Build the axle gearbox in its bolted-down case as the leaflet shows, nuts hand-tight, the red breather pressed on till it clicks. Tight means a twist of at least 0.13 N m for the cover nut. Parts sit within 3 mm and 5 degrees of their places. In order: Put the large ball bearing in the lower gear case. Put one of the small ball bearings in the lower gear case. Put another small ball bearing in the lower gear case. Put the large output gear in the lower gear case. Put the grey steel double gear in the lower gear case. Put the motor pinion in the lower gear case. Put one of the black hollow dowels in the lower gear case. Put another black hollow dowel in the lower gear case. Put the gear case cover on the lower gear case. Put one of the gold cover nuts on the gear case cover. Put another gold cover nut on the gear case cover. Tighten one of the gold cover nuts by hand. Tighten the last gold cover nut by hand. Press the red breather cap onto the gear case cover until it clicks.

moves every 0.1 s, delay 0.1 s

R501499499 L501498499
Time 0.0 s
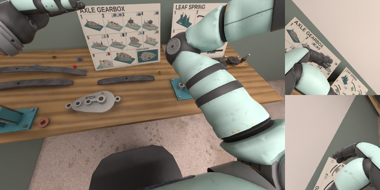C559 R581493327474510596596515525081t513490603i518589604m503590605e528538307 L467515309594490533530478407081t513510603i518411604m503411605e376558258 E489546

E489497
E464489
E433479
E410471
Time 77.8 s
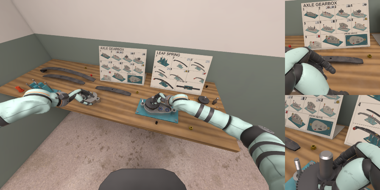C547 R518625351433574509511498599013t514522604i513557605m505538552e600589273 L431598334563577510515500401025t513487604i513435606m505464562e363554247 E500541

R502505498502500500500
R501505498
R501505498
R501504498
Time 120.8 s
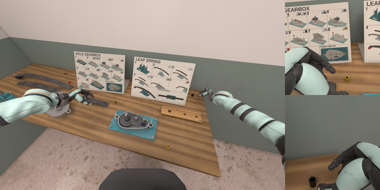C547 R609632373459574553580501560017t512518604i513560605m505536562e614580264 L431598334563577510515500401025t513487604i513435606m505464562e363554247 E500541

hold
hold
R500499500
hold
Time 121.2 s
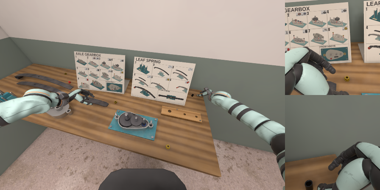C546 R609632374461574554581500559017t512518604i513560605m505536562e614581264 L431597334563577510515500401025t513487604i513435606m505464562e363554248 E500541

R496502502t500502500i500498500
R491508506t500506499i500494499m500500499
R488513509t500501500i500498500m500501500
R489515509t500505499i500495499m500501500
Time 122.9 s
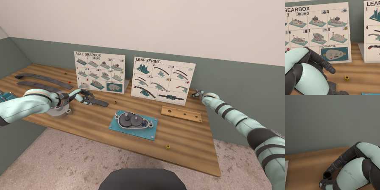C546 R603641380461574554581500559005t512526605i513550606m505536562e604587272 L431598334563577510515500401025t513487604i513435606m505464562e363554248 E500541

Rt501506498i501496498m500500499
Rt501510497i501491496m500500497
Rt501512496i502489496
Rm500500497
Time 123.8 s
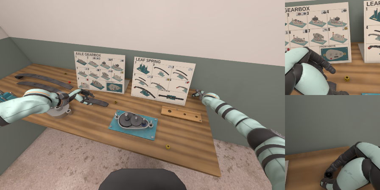C546 R603641380461574554581500559002t512528604i514549605m505537556e604587272 L431598334563577510515500401025t513487604i513435606m505464562e363554248 E500541

R500490499m500500498e505492501
R499480496500499501500e511487498
R492470486500495501500
R484464475500491500500t502510497m500501498
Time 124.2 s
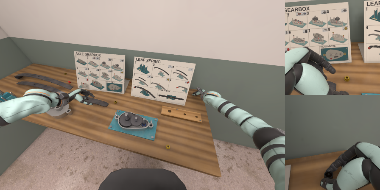C546 R601634378459574553579500561002t512528604i514549605m505537554e610583268 L431598334563577510515500401025t513487604i513435606m505464562e363554247 E500541

R478464465500489500500
R474466460500488501500
R472468459500488501500
R472469458499489501500
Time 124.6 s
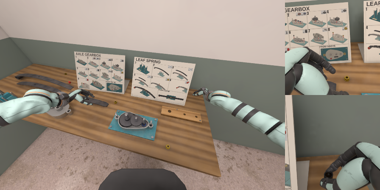C546 R590620362451574546568499573003t513528604i514549605m505538553e621574256 L431598335563577510515500401025t513487604i513435606m505464562e363554248 E500541

R472469458499489501500e518470479
R472469458499488501500e516466481
R472469458500488501500
R472470459500488501500
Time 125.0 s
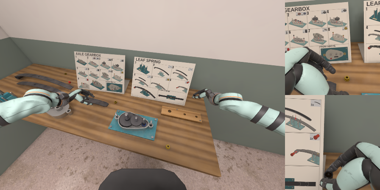C546 R577606344445574538556499583003t513528604i514549605m505538553e628561246 L431597334563577510515500401025t513487604i513435606m505464562e363554248 E500541

R475472463499489500500
R480477469499491501500
R488486482
hold
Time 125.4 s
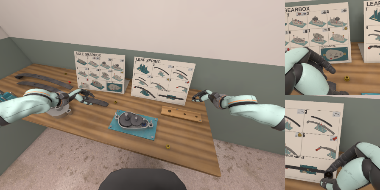C546 R568597332440574531546500589003t513528604i514549605m505538553e630551241 L431597335563577510515500401025t513487604i513435606m505464562e363554248 E500541

R499499499500499500500
hold
hold
B502506502
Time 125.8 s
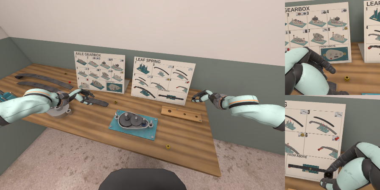C546 R568597332440574530545500589003t513528604i514549605m505538553e630551241 L431597335563577510515500401025t513487604i513435606m505464562e363554248 E500541

B505518505
R497498500 B508530509
B511541512
B513550515
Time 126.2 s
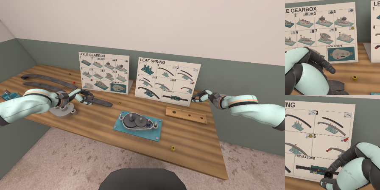C546 R567598332440574530545500589003t513528604i514549605m505538553e627551242 L429597335563577510515500401025t513487604i513435606m505464562e360554248 E500541

B514556516
B515559517
B516559518
B515557517
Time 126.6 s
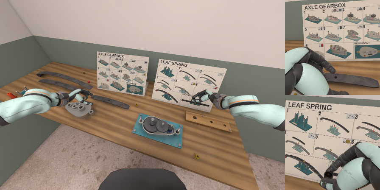C546 R568597332440574530545500589003t513528604i514549605m505538553e630551241 L431598335563577510515500401025t513487604i513435606m505464562e363554248 E500541

B513552515
B511544513
B509534510
B506522507
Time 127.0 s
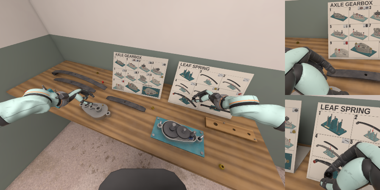C547 R569597331440574530545500589003t513528604i514549605m505538553e632550240 L431598334564576510515500401025t513487604i513435606m505464562e365554247 E500541

B503510503
B503507502
B507515506
R498498500 B511527510
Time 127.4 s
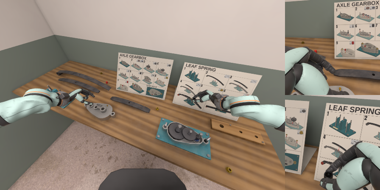C546 R568598332439573531545500589003t513528604i514549605m505538553e627551242 L430596335563577510515501401025t513487604i513435606m505464562e360554249 E500541

B516538513
B519547516
B522553519
B523557520
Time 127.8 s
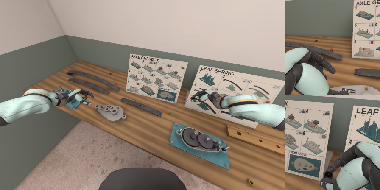C546 R568597332440574530545500589003t513528604i514549605m505538553e630551241 L430598335563577510515500401025t513487604i513435606m505464562e363554248 E500541

B523557520
B522554519
B520549517
B517542514
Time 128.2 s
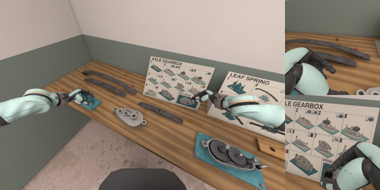C547 R568597331440574530545500589003t513528604i514549605m505538553e631550240 L431598334563577510515500401025t513487604i513435606m505464562e363554247 E500541

B513532511
B509520507
hold
hold
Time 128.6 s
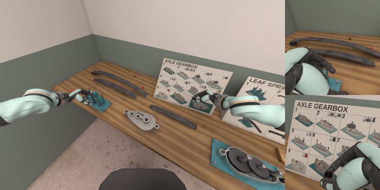C547 R569597331440574530545500589003t513528604i514549605m505538553e632550239 L432598334564576510515500401025t513487604i513435606m505464562e365554247 E500541

hold
hold
hold
hold
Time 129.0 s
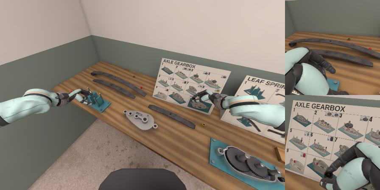C546 R568597332440574530545500589003t513528604i514549605m505538553e629551241 L430597335563577510515500401025t513487604i513435606m505464562e362554248 E500541

hold
hold
hold
hold
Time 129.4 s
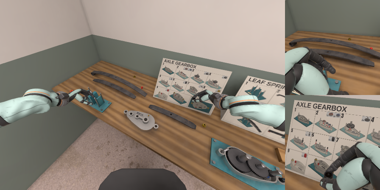C546 R568597332440574530545500589003t513528604i514549605m505538553e630551241 L431597335563577510515500401025t513487604i513435606m505464562e363554248 E500541

hold
B498497501
B495494503
B495494502
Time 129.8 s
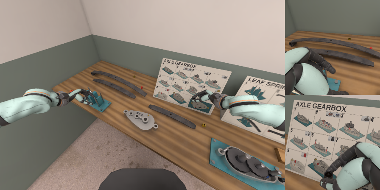C547 R568597331440574530545500589003t513528604i514549605m505538553e631550240 L431598334563577510515500401025t513487604i513435606m505464562e363554247 E500541

hold
hold
hold
hold
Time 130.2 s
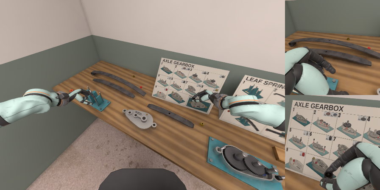C546 R568597332440574530545500589003t513528604i514549605m505538553e629551241 L431597335563577510515500401025t513487604i513435606m505464562e362554248 E500541

hold
hold
hold
hold
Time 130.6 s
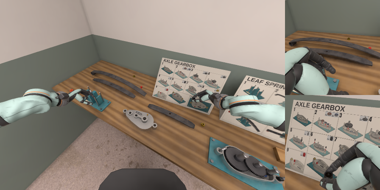C546 R568597332440574530545500589003t513528604i514549605m505538553e630551241 L431597335563577510515500401025t513487604i513435606m505464562e363554248 E500541

hold
hold
Re500508499
Re500524495
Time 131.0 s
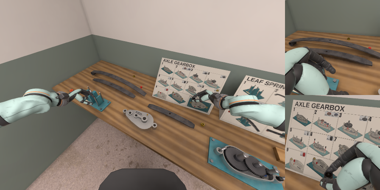C546 R568597332440574530545500589003t513528604i514549605m505538553e630552240 L431597335563577510515500401025t513487604i513435606m505464562e363554248 E500541

Re499534493
Re496541493
Re492546494
Re488550495
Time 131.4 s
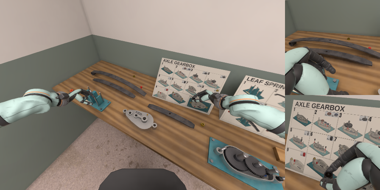C546 R568597332440574530545500589003t513528604i514549605m505538553e628569238 L431598335563577510515500401025t513487604i513435606m505464562e363554248 E500541

Re483552496
Re477553498
Re480538500
hold
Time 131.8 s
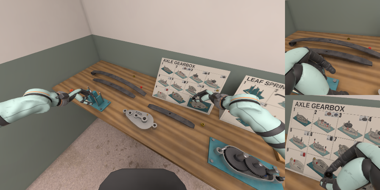C546 R568597332440574530545500589003t513528604i514549605m505538553e620589236 L431597335563577510515500401025t513487604i513435606m505464562e363554248 E500541

hold
hold
R508504484500493500500
R517510469500485500500e512488461
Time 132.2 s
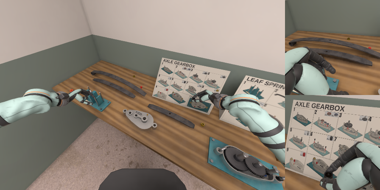C546 R569598329439574527541500591003t513528604i514549605m505538553e621588232 L431598335563577510515500401025t513487604i513435606m505464562e363554248 E500541

R522512461500482500500e511485454
R524513458500480500500e508484455
R524514458500479500500e503488460
R523515458500479500500e498495465
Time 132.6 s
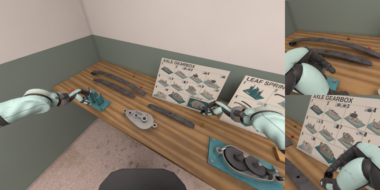C546 R579605311434574509513500599003t513528604i514549605m505538553e623583213 L431597335563577510515500401025t513487604i513435606m505464562e363554248 E500541

R523514458500478500500e495500470
R523514457500478500500e494501476
R523514457499478500500e496499481
R522514458499479500500
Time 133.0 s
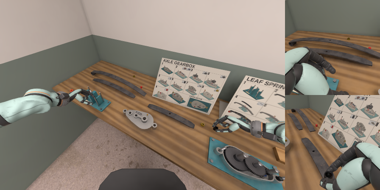C546 R588611291435575488482500598003t513528604i514549605m505538553e621583201 L431598335563577510515500401025t513487604i513435606m505464562e363554248 E500541

R519514464500481501500
R515513471500484500500t503510497i502488496
R509507483499491500500
hold
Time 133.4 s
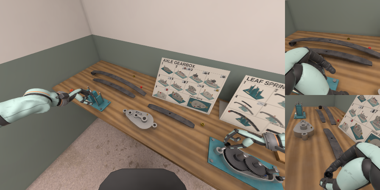C546 R595617279438574475461499592003t514528604i514549605m505538553e620582198 L431597335563577510515500401025t513487604i513435606m505464562e363554248 E500541

hold
R499499499
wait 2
R499499499
Rt500511497
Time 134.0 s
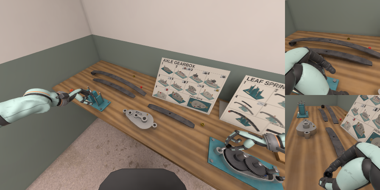C546 R595617279438574474461500592003t515528604i514549605m505538553e620582198 L431597335563577510515500401025t513487604i513435606m505464562e363554248 E500541

hold
hold
R500502499501500497500
R500505499502500494500
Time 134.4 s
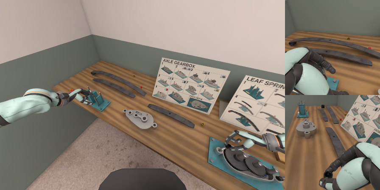C546 R595618279440575474461500592003t514527604i514549605m505538553e620582198 L431597335563577510515500401025t513487604i513435606m505464562e363554248 E500541

R499505499
R499506499
R500510499
R501514499
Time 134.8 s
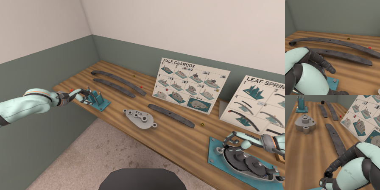C546 R595622279442578475461500592003t514527604i514549605m505538553e619584198 L431597335563577510515500401025t513487604i513435606m505464562e363554248 E500541

R500516499
R500516499
R500517499
R500515499
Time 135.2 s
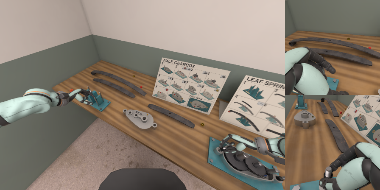C546 R595630279442578475461500592003t514528604i514549605m505538553e617588198 L431597335563577510515500401025t513487604i513435606m505464562e363554248 E500541

R500509499
hold
hold
Rt500507498i500492497
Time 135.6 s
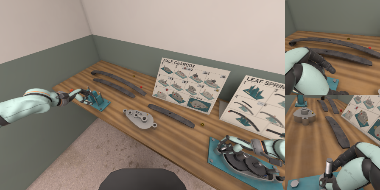C546 R595632279442578475461501592003t514528604i514549605m505538553e616589199 L431597335563577510515500401025t513487604i513435606m505464562e363554248 E500541

R500498499501499500500t500505499i500494498
R500498499500498500500t500502499i500498499
R500499499500496500500t501500500i501500500
R500499499500495500500t501499500i501501500
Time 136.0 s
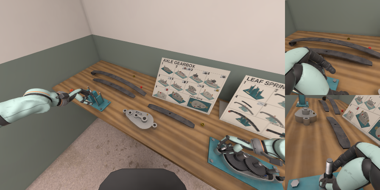C546 R595632279443578473457500591005t514526604i514550605m505538553e617589200 L431597335563577510515500401025t513487604i513435606m505464562e363554248 E500541

R500498500500496500500t500498500i500501500
Rt500498500i500502500
R500498499500499500500t500496500i500505500m500500501
Rt499497500i499505500m500500502
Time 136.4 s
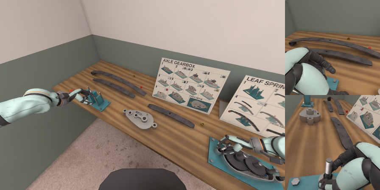C546 R595632279444578471454500589009t514524605i514553605m505538553e617589201 L431597335563577510515500401025t513487604i513435606m505464562e363554248 E500541

Rm500498506
R501497500t499500500m500499507
R506490503m500500504
R510482508500501500500m500501503
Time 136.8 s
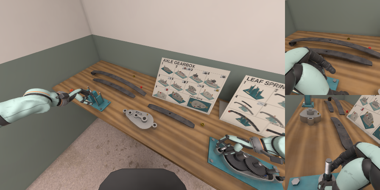C546 R596631279444578471454500589012t513522605i513556606m505536559e618588202 L431597335563577510515500401025t513487604i513435606m505464562e363554248 E500541

R510476519500505499500m500500502
R506473531500510499500m500500502
R493473540500514500500m500500502e505498519
R480474544501516501500e502502520
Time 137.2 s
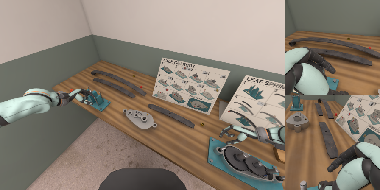C546 R598620292441578478466501594011t513522605i513556606m505536561e622584209 L431597335563577510515500401025t513487604i513435606m505464562e362554248 E500541

R471474543501517501500e502501520
R466473540501518500500e503498521
R463474539501518500500
R462474539501518501500
